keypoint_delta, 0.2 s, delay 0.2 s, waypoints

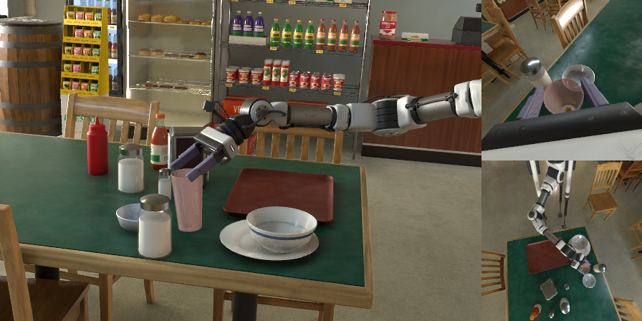R -108 423 1284, -72 53 -45, -53 0 85, 70. Camera 1258, 1 29 96, 100 -5 0

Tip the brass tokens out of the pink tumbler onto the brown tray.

R508538502508501487493500515
